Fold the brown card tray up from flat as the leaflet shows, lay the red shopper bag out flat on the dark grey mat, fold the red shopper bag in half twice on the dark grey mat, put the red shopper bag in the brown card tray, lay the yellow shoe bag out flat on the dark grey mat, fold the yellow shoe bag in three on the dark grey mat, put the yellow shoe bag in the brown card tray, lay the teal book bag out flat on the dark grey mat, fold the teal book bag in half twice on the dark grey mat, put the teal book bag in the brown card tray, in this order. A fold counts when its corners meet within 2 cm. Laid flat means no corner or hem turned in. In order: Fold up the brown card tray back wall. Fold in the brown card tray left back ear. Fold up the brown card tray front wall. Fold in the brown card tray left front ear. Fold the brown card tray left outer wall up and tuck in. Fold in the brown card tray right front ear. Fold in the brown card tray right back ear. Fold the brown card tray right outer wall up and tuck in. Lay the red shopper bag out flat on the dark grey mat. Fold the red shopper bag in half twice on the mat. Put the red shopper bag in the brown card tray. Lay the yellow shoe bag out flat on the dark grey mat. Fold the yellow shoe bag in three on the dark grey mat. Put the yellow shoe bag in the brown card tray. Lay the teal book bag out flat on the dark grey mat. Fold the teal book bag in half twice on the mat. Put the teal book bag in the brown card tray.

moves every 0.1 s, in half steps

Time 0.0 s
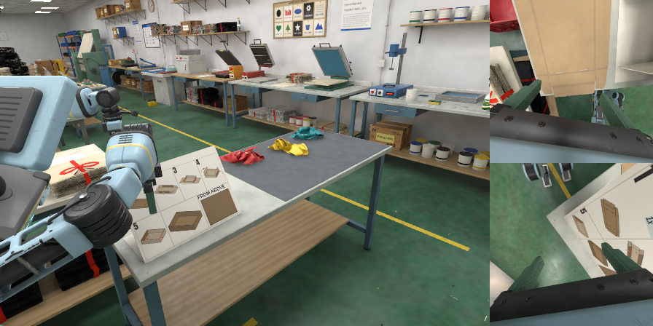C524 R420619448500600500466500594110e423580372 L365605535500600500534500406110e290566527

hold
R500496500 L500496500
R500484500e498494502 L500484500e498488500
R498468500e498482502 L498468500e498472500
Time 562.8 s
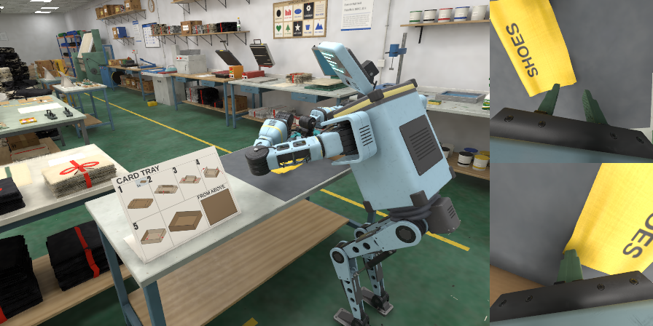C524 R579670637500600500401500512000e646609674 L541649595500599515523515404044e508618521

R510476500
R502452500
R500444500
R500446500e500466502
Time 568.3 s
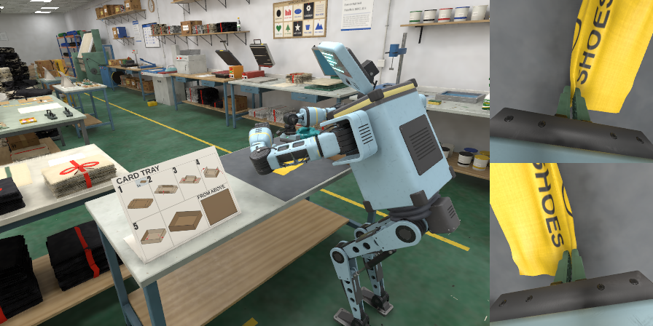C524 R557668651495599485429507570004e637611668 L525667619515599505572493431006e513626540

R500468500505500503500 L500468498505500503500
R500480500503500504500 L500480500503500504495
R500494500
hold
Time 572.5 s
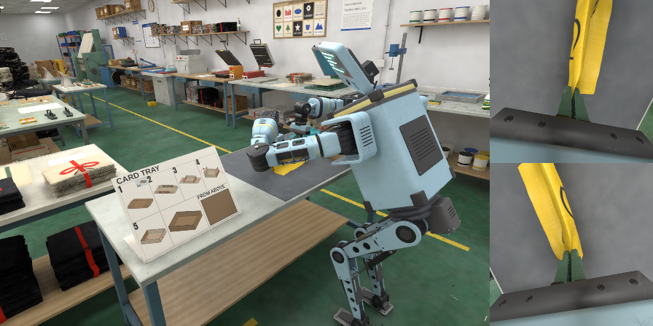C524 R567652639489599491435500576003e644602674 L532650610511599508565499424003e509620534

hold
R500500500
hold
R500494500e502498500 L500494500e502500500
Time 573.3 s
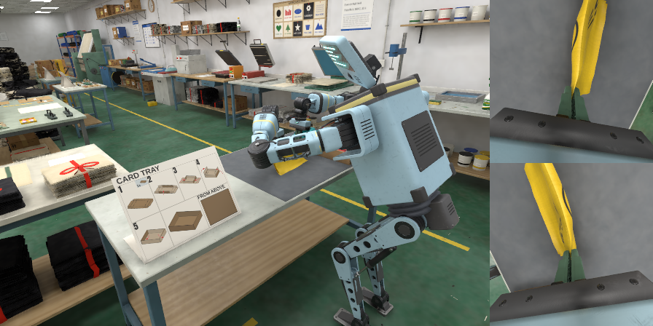C524 R566643639489599492435499576003e644598673 L532642610510599509565500424003e511616534

R500442502e503454493 L498444500e509460504
R500454500e504458491 L498452500e509460502
R500454500e504456491 L500454500e508458500
R500458500502500502500e504456491 L500458500500500502500e510460498
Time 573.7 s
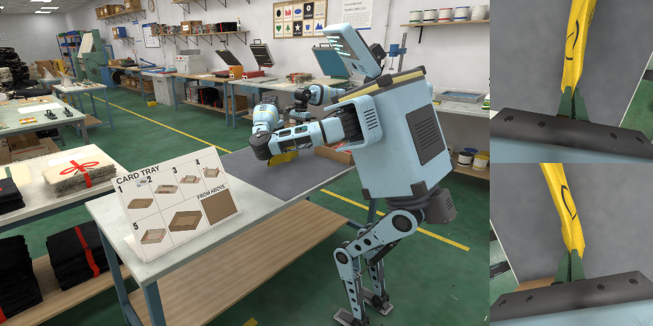C524 R566632639489599492435499576003e645588671 L532631610510599509565501424003e513607535

R500458500e506456489 L500458502e510458498
R500458500e506454489 L502458502e511456496
R500456500e505452487 L500456500e511456496
R500458500e507454484 L500458498502500500500e513456495
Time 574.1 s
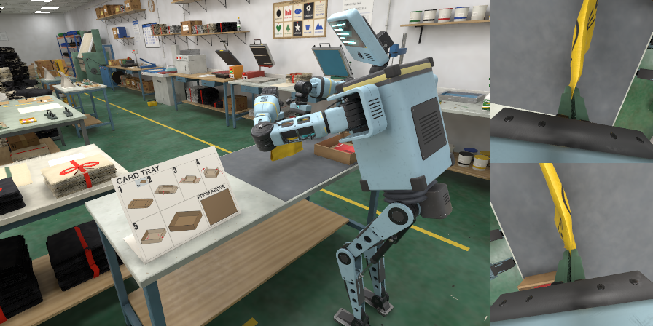C524 R566622639488599493435498576003e646577668 L532621610510599510565501424003e515597534

R500460498e507456482 L500462500e515458493
R500464500e508456480 L500464500e517458494
R502466500e510456478 L500466500e520458496
R502472500e509460474 L500472500498500500500e523460495
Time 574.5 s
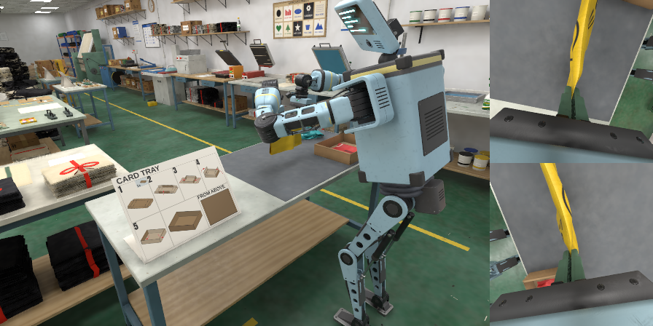C524 R566614639488599493435498576003e647567664 L532613610510599510565501424003e519588533

R500486500498500498500e508468468 L500486498e527466494
R500504500e504488479 L502504498498500498500e520488498
R500510500498500498500 L500510500e508504500
hold
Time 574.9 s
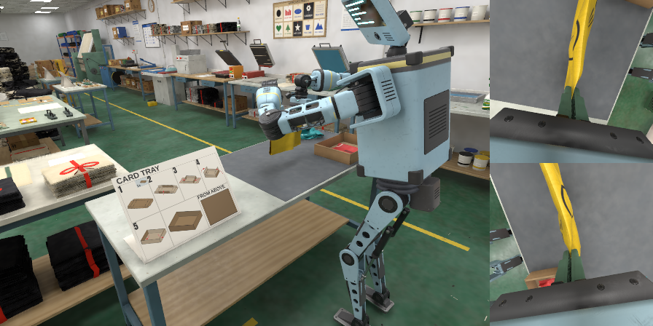C524 R567616639490599490435501576003e648564659 L532614610511599508565499424003e523585532

hold
hold
hold
B500498500
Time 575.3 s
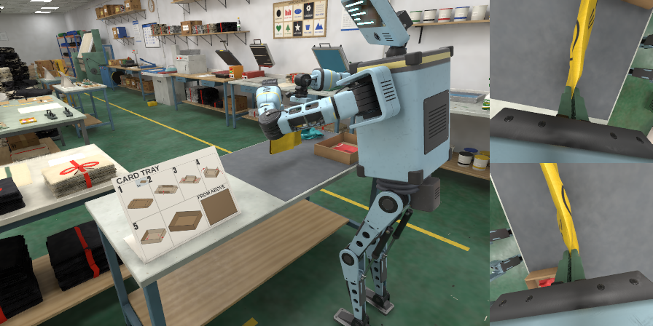C524 R567614639490599491435500576003e648564659 L532613610511599509565500424003e523585532

B500494500
B500489500
B500484500
B500480500
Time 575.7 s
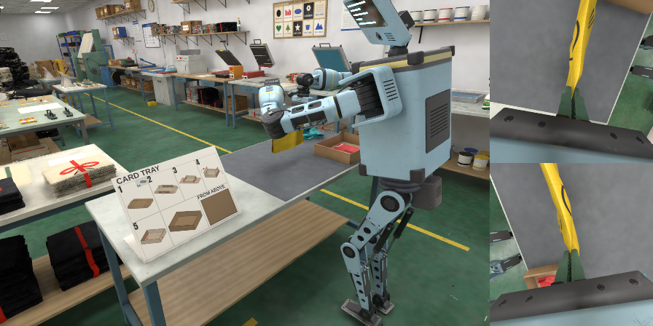C524 R570614642490599491435500576003e652564662 L535613613511599509565500424003e526585535

B500476500
B500472500
B500469500
B500466499
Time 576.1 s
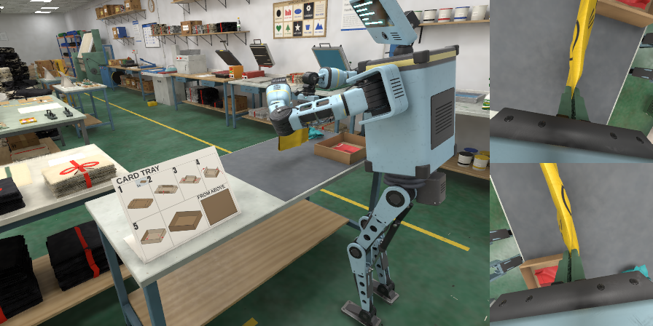C524 R579614650490599491435500576003e661564670 L544613620511599509565500424003e535585543

B500465499
B500464500
B499464500
B499464500
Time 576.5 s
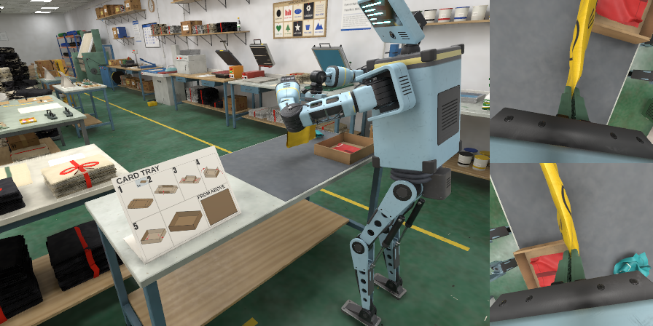C524 R593614661490599491435500576003e673564680 L558613632511599509565500424003e547585553

B500466500
B500468500
B500470500
B500474500
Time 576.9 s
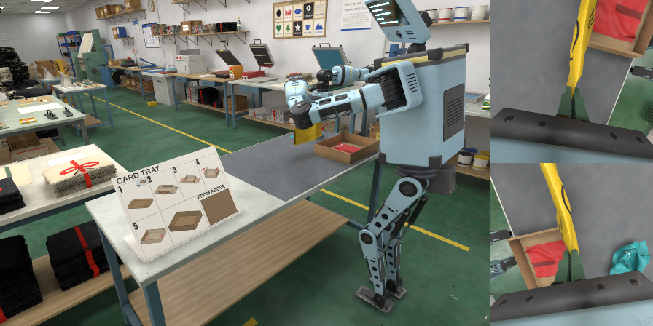C524 R604614670490599491435500576003e684564689 L569613641511599509565500424003e558585563

B500478499
B500482499
B500486500
B500491500
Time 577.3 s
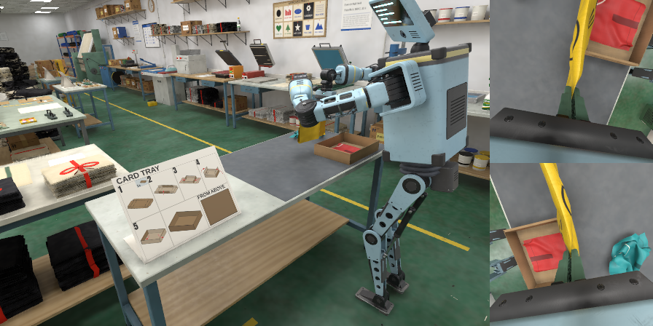C524 R609614675490599491435500576003e691564695 L575613646511599509565500424003e565585568

hold
hold
hold
hold
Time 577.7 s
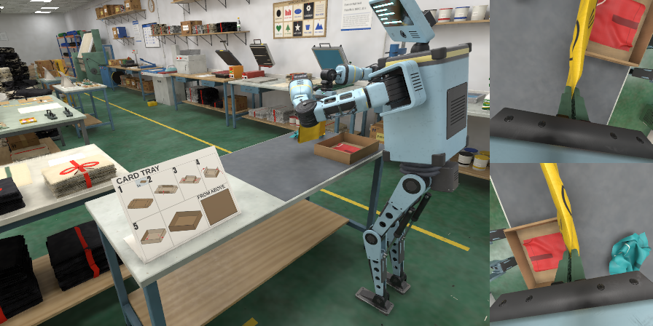C524 R609614675490599491435500576003e691564695 L575613646511599509565500424003e565585569

hold
R536502495 L536502495e494492493
R570504485 L570504485e491482488
R584504482 L584502482e492482491
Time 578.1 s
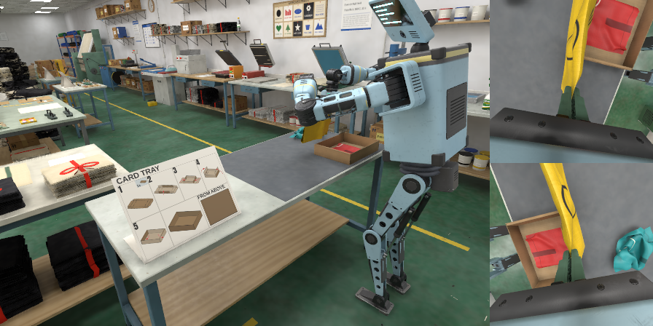C524 R619615673489599491435499576003e698564699 L585613644510599509565501424003e564583567

R585504484 L586502482e500496500
R583508485 L582506483e506510509
R582506483 L581504485
R584506482 L583506485
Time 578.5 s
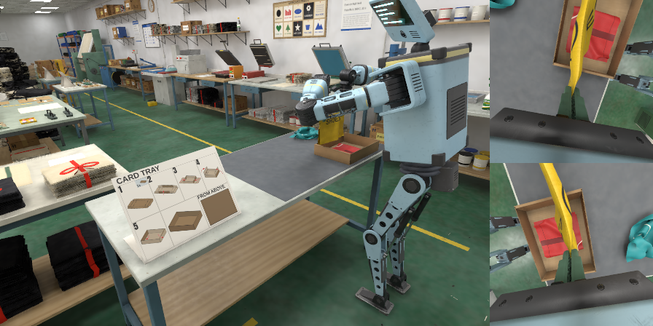C524 R637616670489599491435500576003e712566705 L603615641510599509565501424003e565584569

R585504484 L584506482
R585504484 L584504482500500498500e507494525
R582506483 L580504483e506486529
R580506483 L580504483e514498536
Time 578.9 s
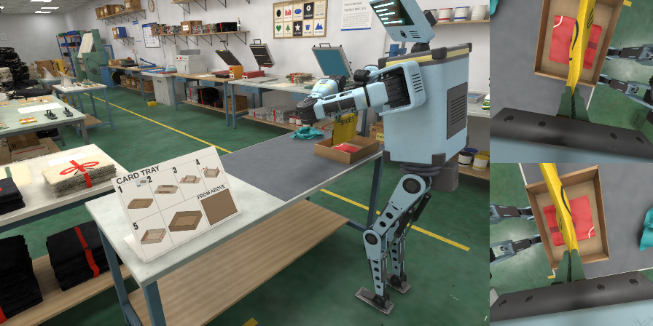C524 R655617666489599491435500576003e728566708 L621616637510599509565500424003e567584574

R580508483 L578506484
R570514485 L570512485
R558522486 L558522486
R540532488 L540532488
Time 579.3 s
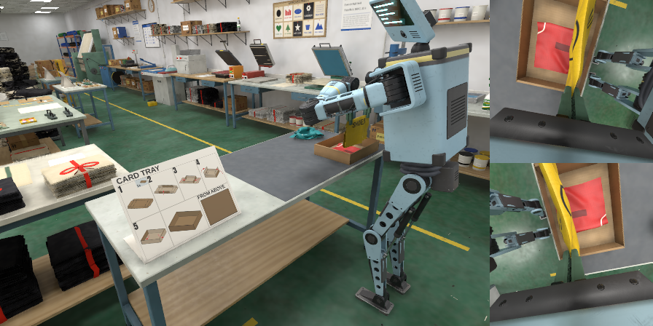C524 R670621663489599491435500576003e741568709 L635620634510599509565500424003e572587582

R526538488 L528538488
R515544493 L516544490
R505548497 L505548495
R495548505e501518496 L493548506
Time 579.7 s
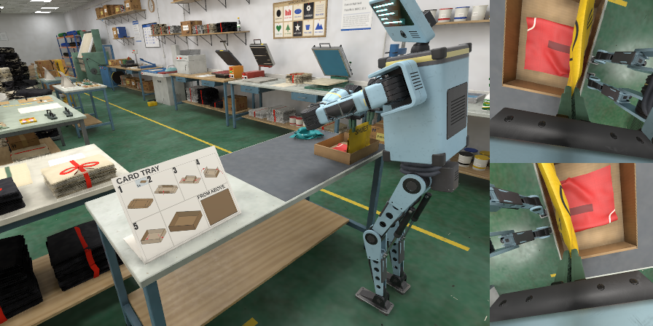C524 R673631662490599491435501576003e744573708 L638630632511599509565500424003e574593581

R485546517e495514497 L483546518
R470542533 L472542532
R462540545 L462542543
R461540547 L459540549
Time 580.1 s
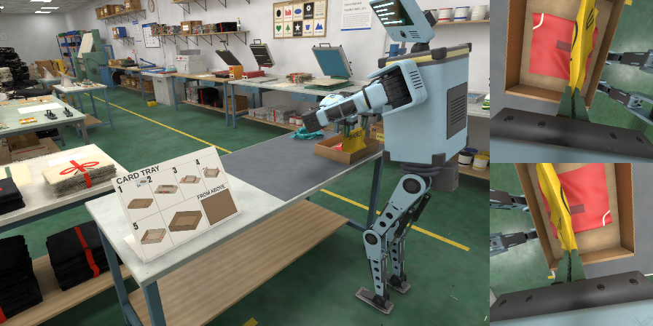C524 R666640669490599491435501576003e742577707 L631639640511599509565500424003e574596578

R461546547 L461546547
R462548543 L464548542e513520501
R465548540 L465550540
R469552537 L467554538
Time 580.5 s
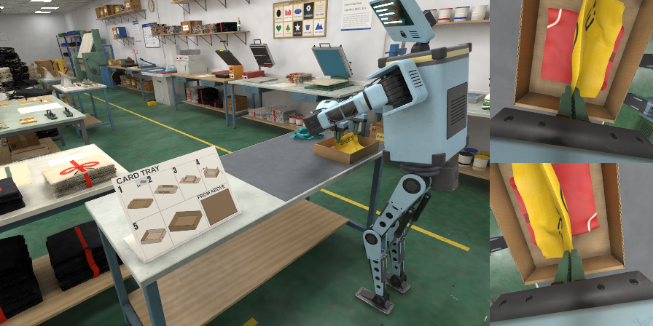C524 R658651679490599490435501576003e737581706 L623650649511599509565499424003e576599579

R471552537 L468552535
R472554534 L472554532
R475552528 L477552527
R485544517 L485546517
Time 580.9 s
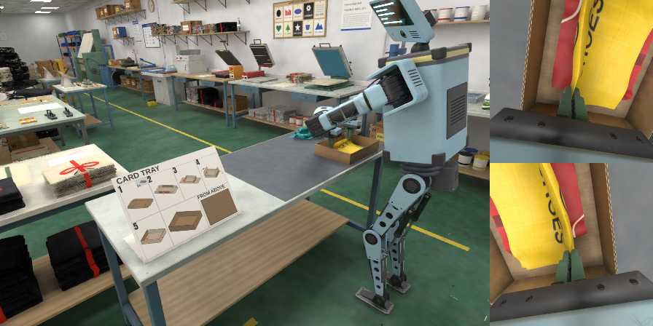C524 R652663685490599491435501576003e732586704 L618662656511599508565499424003e579602581

R495534507 L493536508
R500520500 L498518500
R500506500
hold
L500504500
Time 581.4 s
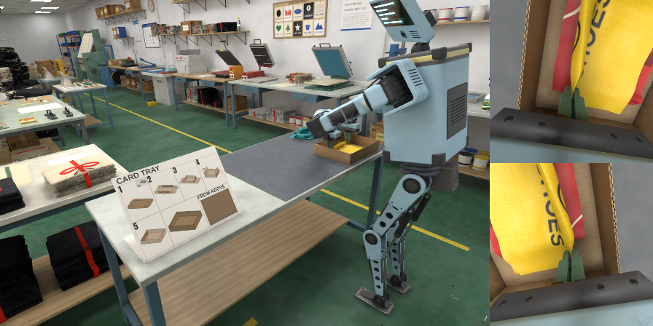C524 R652666686489599491435500576003e731589704 L618665656511599509565500424003e581604581

hold
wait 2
R498500502500500500510 L496502501500500502510
R495500505500500500513 L495500503500500502513
R495498505 L495500505
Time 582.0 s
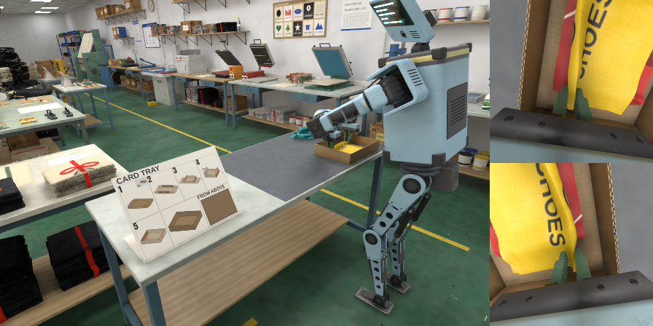C524 R652666686490599491435500576016e731589704 L617665657510599509565500424016e581604581

R493498508 L493498508
R489498515 L489498515
R482494520 L482494522
R483480518 L484478520
